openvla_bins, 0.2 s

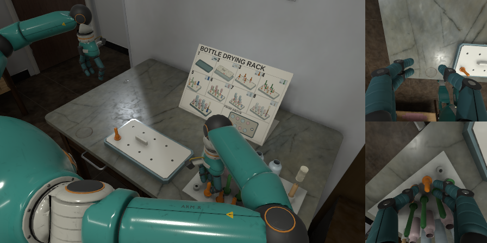R 85 194 800, -2 75 66, -32 -63 71, 28, tips 0 -23 146, 12 22 147, -12 22 147. L -357 -193 1045, -2 75 66, 81 40 -43, 49, tips 0 33 145, 12 -33 146, -12 -33 147. Base. Camera 1508, 1 -75 -66

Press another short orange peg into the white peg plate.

128 142 139 128 128 128 39 128 130 128 128 126 128 128 126 128 128 128 128 128 128 128 100 128 128 128 128 128 128 128 128 128 128 128 128
